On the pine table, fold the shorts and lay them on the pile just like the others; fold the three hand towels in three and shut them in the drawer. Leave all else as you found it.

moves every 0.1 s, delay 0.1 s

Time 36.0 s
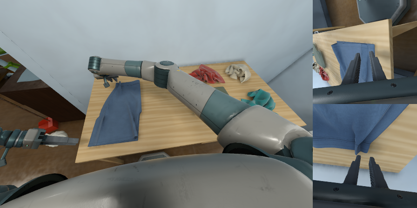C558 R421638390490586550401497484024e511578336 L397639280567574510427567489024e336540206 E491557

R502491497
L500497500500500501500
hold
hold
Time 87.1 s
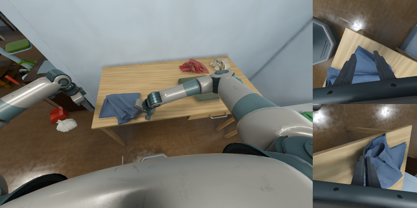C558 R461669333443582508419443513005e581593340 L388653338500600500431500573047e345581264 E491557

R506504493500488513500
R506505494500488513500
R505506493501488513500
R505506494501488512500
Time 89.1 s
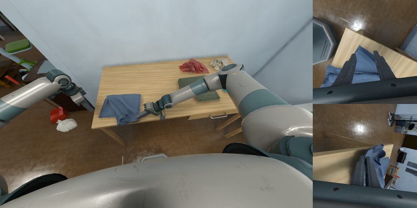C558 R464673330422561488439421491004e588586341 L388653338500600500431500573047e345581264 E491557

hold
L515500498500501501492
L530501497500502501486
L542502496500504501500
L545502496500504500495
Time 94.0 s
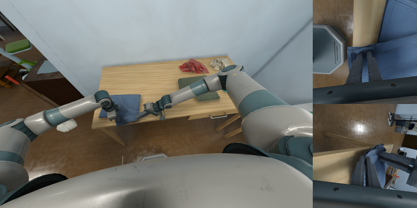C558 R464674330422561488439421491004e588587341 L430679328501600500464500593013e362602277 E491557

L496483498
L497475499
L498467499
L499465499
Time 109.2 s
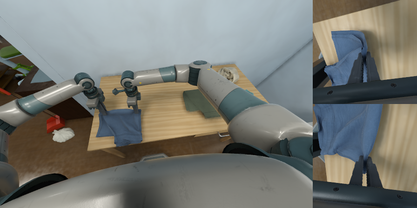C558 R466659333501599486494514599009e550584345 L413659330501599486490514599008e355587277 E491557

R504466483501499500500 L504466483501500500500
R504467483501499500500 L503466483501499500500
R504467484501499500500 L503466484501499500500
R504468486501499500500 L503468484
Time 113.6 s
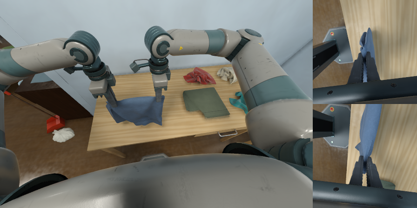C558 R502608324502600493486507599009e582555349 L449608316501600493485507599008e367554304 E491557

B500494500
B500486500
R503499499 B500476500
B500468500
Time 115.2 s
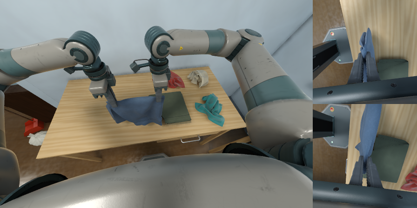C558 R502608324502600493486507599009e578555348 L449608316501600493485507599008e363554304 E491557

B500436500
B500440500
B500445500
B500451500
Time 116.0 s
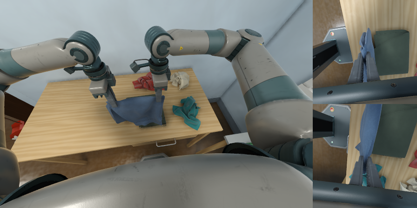C558 R502608324501600493486507599009e579555349 L449608316501600493485507599008e365554304 E491557

B500491500
hold
hold
hold
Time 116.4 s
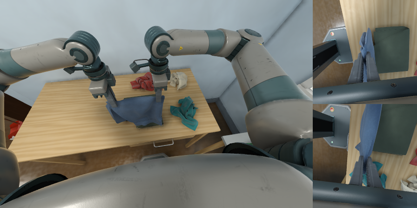C558 R502608324501600493486507599009e581555349 L449608316501600493485507599008e367554304 E491557

hold
hold
hold
hold
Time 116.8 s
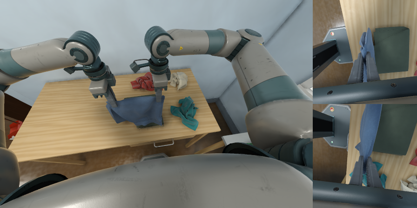C558 R502608324502600493486507599009e582555349 L449608316501600493485507599008e367554304 E491557

hold
R500500498 L500500499
R500506497 L500507498
R501514495 L500514497
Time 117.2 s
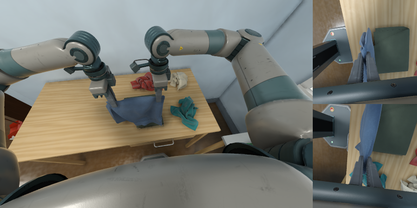C558 R502608324502600493486507599009e582555349 L449608316501600493485507599008e367554304 E491557

R501520494 L500520497
R500522494 L500522498
R500522496 L500522498
R500522497 L500522499
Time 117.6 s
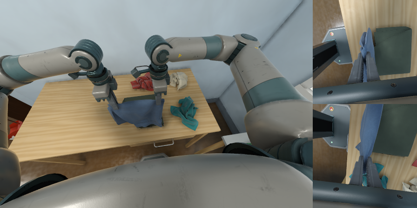C558 R502614323502600493486507599009e582559349 L449614316501600493485507599008e367558304 E491557

R500522500499500501500 L500521501499500500500
R500521504497500500500 L500520505498500500500
R499520510496500500500 L499520510497500500500
R499519516496500500500 L498519516496500500500
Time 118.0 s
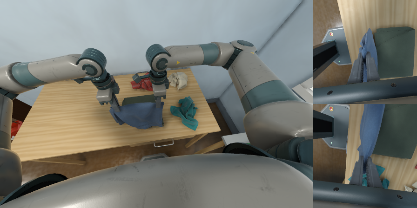C558 R502621323502600491486509599009e582564348 L449621317501600491485509599008e367563303 E491557

R498519521496500500500 L497519520496500500500
R497519524496500500500 L497519524496500500500
R497519524496500499500 L497519525496500499500
R497519524496500499500 L497519524496500499500
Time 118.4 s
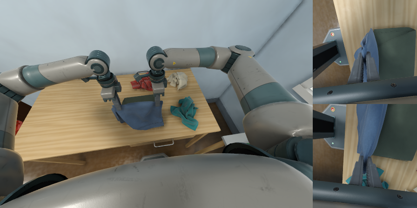C558 R501628330502599486486514598009e583568347 L448628323502599486486514598008e368566303 E491557

R497519523496500499500 L497519523496500499500
R497519522496500500500 L497519522496500500500
R497519521496500500500 L497519521496500500500
R498520521496500500500 L497520521496500500500
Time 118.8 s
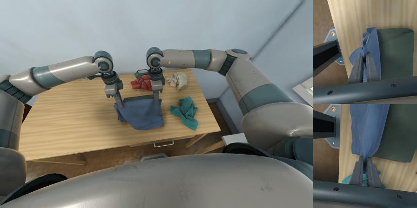C558 R500634337503598481486519597009e582571346 L447634331503598481486519597008e370570304 E491557

R498520521496500500500 L497520521496500500500
R498521521496500499500 L497520521496500499500
R497520521496500499500 L497520520496500499500
R497520520497500499500 L497520520496500499500
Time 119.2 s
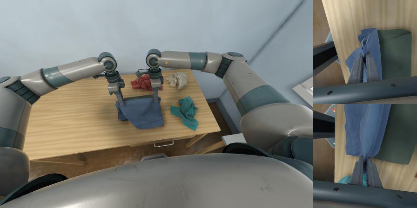C558 R499640344504597476486524596009e581575346 L446640337503597476486524596008e373573306 E491557

R498520520497500500500 L497520520496500500500
R498520519496500500500 L497519520497500500500
R498519519496500500500 L498519519497500500500
R498519519496500500500 L498519519497500500500
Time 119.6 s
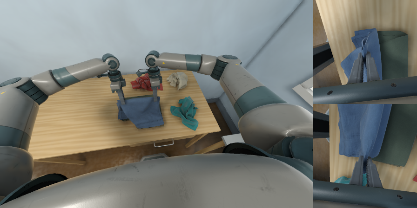C558 R498647350504596472486529595009e577578346 L445647344504596472486529595008e377576308 E491557

R498518519497500499500 L497519519496500500500
R497519519497500499500 L498519519496500500500
R497518519497500499500 L497518519497500500500
R498518519497500500500 L498518518497500500500
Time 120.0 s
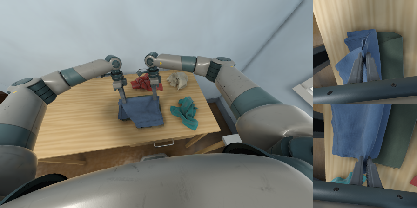C558 R497653357505594467487533593009e572580346 L444653350504594467486533593008e382579311 E491557

R498518518497500500500 L497517518497500499500
R498517517497500500500 L498517517497500499500
R498517516497500500500 L498517516497500499500e522505511
R498516515497499499500 L498516515497500500500
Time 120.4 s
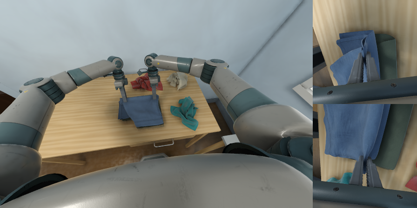C558 R496659362505593464487537592009e567583346 L443659356505593464487537592008e388582313 E491557

R499515514497499499500 L498515514497500500500
R499514512497500499500 L499513513497500500500
R499513511497500500500 L498513511497500500500
R499513510497500500500 L499512510497500500500
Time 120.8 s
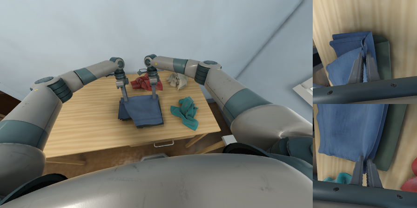C558 R495664367506591460487540591009e560584345 L443664361506592460487540591008e394583316 E491557

R499512509497500500500 L499512509
R499511508 L499511508498500500500
R500508505499500499500
hold
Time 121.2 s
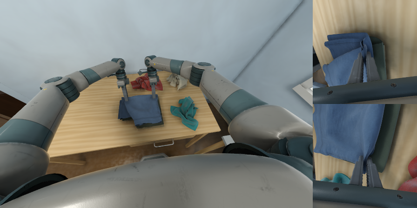C558 R494668370506590457487544589009e554586345 L442668364506590458487543589008e400585318 E491557

hold
hold
hold
hold
R501501500
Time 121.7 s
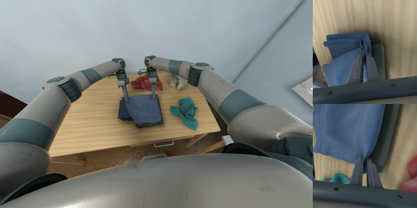C558 R494668371506590456487544589009e552586345 L442668365506590457487543589008e402585319 E491557

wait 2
R501501500501500500515 L500501500500500501516
R501501503503500500500 L500501502501500500500
R501501506504500501500 L500501505503500501500
L500499504
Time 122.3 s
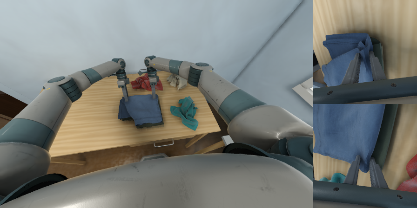C558 R495669371506590457487543589024e552586344 L442669365506590458487543589024e402585319 E491557

R501498503503500500500 L500498503503500500500
R500498505506500501500 L500498506506500501500
R499498510511500501500 L499498510510500501500
R499499516514500502500 L498498515514500502500
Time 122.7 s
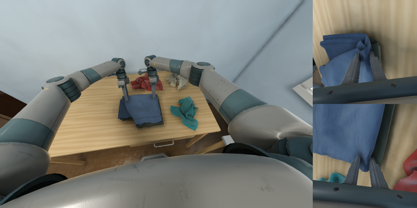C558 R494668373506592461486539591024e553586345 L442669367505592462487539591024e401585319 E491557

R498498519516500502500 L497498519516500502500
R498498520516500502500 L498498520516500502500
R497497520516500503500 L497497520516500502500
R497495518515500503500 L498494518515500502500
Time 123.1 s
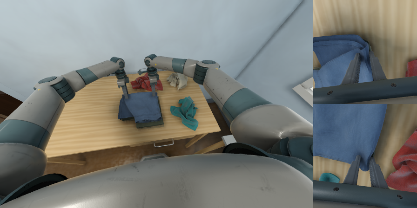C558 R494668379504597477486523596024e558584346 L441668373503597477486523596024e396583317 E491557

R498490514514500502500 L498489514514500502500e486491496
R499481509513500502500 L499481509513500502500e484487496
R500472503511500502500 L500473504511500501500
R501463499509500502500 L500464499509500501500
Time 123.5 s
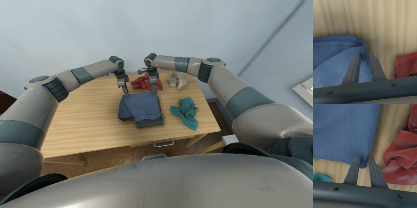C558 R493665384502600492485508599024e563581346 L440665377501600492486508599024e391581315 E491557

R501457496507500501500 L501457496508500501500
R501453494505500501500 L501453493
R501454493 L502453493
R501466494 L501466494
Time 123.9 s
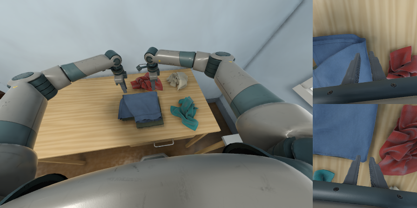C558 R493652383500600500485500599024e570575347 L440652377500600500485500599024e385575314 E491557

L501480496
L500492497
R501497499
hold
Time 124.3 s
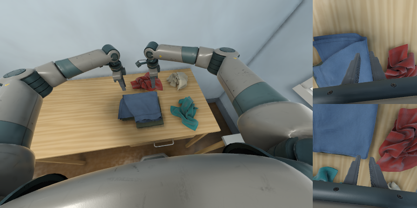C558 R493646382500600500485500599024e572571348 L441646376500600500485500599024e383571313 E491557

hold
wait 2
R505500479500500500497 L502499498500503500500
R509501460 L503499497500507500503
R513502445 L504499496500510500500
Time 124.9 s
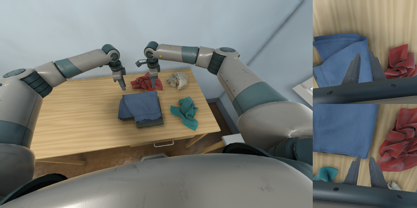C558 R494646381500600500485500599021e572571348 L441646375500600500486500599024e383571313 E491557

R515503441500500500497 L505498496500511500500
R514505441 L505499496500511500500
R513507444 L505499497500511500500
R512509448 L504500497500511500500
